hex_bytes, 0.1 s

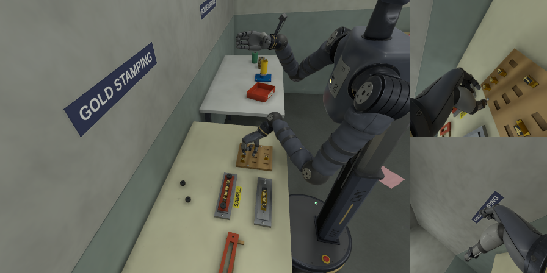R 169 269 887, -27 -17 -95, -93 -20 31, 96, tips 15 -12 123, 21 106 124, 4 106 125, -13 107 122, -28 104 102. L 159 804 788, -8 94 -34, 97 0 -24, 15, tips 15 -25 125, 15 -68 125, 6 -43 74, -10 -40 66, -22 -39 60. Base. Camera 1726, -6 65 76, 100 9 0

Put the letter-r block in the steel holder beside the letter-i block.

80080080080080080000080080080080080080080080080080080080080080080090578C7E6800800800D6A800800800800800800800800800800800800800800800800800800
